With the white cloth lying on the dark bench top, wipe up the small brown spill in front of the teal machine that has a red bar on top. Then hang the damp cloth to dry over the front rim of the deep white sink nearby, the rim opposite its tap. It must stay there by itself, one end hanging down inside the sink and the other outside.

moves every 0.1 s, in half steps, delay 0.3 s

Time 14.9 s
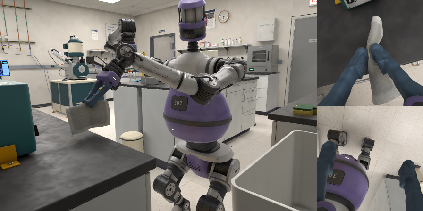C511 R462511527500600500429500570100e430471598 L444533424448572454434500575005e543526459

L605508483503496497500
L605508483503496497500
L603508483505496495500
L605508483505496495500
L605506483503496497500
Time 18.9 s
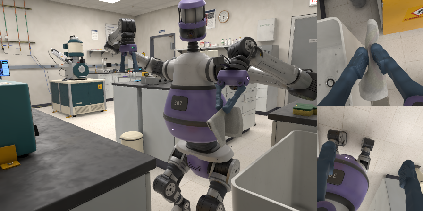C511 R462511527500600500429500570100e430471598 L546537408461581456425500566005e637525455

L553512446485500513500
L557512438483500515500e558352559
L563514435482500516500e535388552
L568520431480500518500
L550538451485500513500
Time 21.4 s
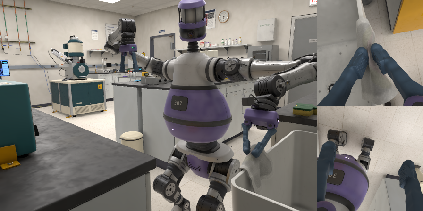C511 R462511527500600500429500570100e430471598 L562565392459579454425500566005e649508463

L500512500
L500512500
L501514502
L500500500
hold
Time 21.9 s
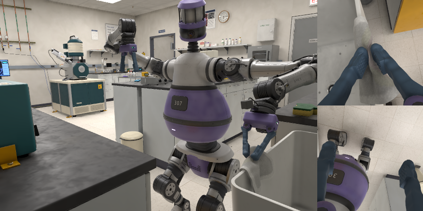C511 R462511527500600500429500570100e430471598 L562567392459579453426501567005e649509463

hold
hold
hold
hold
hold
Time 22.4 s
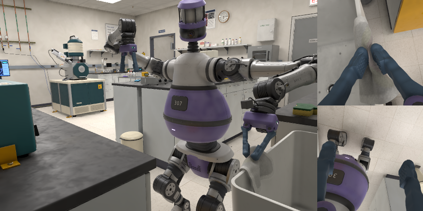C511 R462511527500600500429500570100e430471598 L562567392459579454426501567005e649509463

hold
hold
hold
L500502500500500500513
L495502505
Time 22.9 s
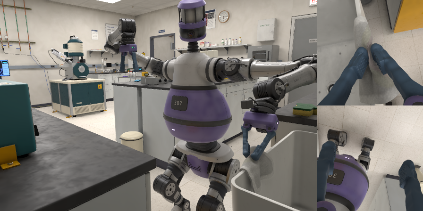C511 R462511527500600500429500570100e430471598 L562567392459579454425501567005e649509463

L490502509500500500528
L490502509
L488504510502500499516
L485504513502500501500
L487504512501500502516
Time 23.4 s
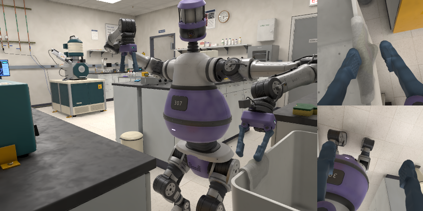C511 R462511527500600500429500570100e430471598 L560567393460579453426501567033e649510462

L487504512
L488504510
hold
hold
hold
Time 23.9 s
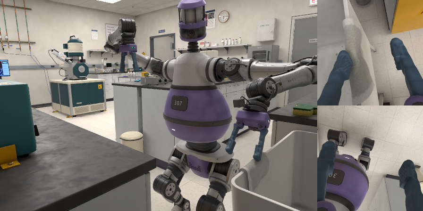C511 R462511527500600500429500570100e430471598 L557567396459579454426501567063e648511462

hold
hold
hold
L498504501
hold
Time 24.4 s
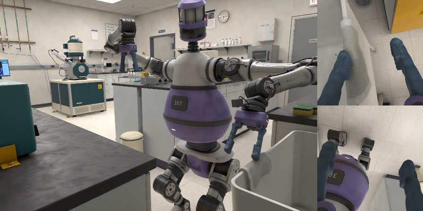C511 R462511527500600500429500570100e430471598 L557567396459579453426501567062e648512462

hold
hold
hold
hold
hold
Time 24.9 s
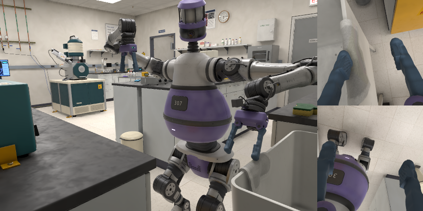C511 R462511527500600500429500570100e430471598 L557567396459579454426501567062e648512462

hold
hold
hold
hold
hold
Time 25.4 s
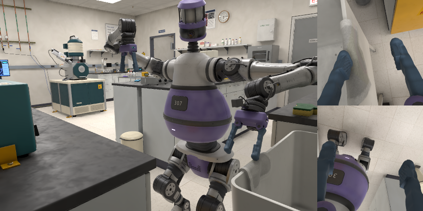C511 R462511527500600500429500570100e430471598 L557567396459579454426501567062e648512462

hold
hold
L501492502
L501478504
L504460505
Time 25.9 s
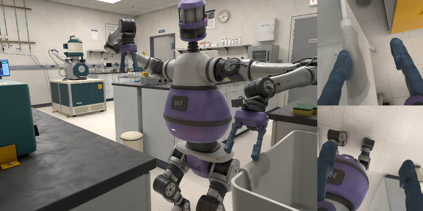C511 R462511527500600500429500570100e430471598 L557567396459579454426501567062e648512462

L504446507500500500504
L501442512
L498444521500500500518
L495440535
L491436548500500500515
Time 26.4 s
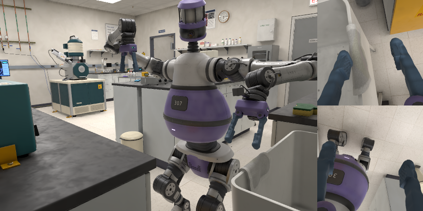C511 R462511527500600500429500570100e430471598 L557557398459579454426500567062e649508463

L486436554
L487444549502500499508
L489456541
L492468529
L496482516
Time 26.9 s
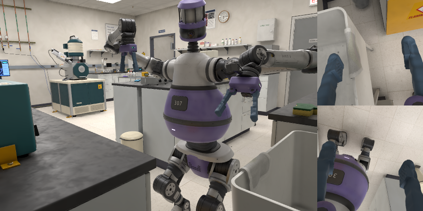C511 R462511527500600500429500570100e430471598 L555541410459579454425501567097e651502466

hold
hold
hold
hold
hold
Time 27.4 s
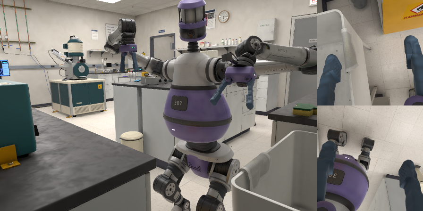C511 R462511527500600500429500570100e430471598 L554535415459579454425500567100e651503466

hold
hold
hold
hold
hold
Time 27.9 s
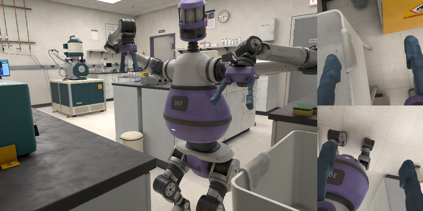C511 R462511527500600500429500570100e430471598 L554535415459579454425500567100e651503466

hold
hold
hold
hold
hold
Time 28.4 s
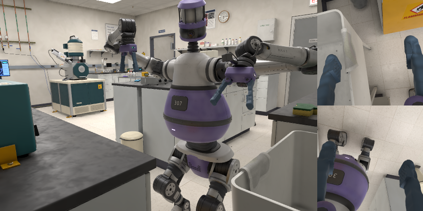C511 R462511527500600500429500570100e430471598 L554535415459579454425500567100e651503466

hold
hold
hold
hold
hold
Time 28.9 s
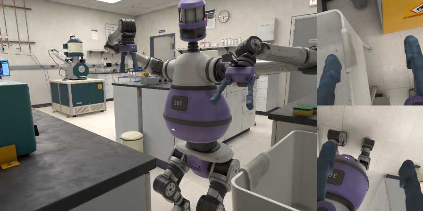C511 R462511527500600500429500570100e430471598 L554535415459579454425500567100e651503466

done
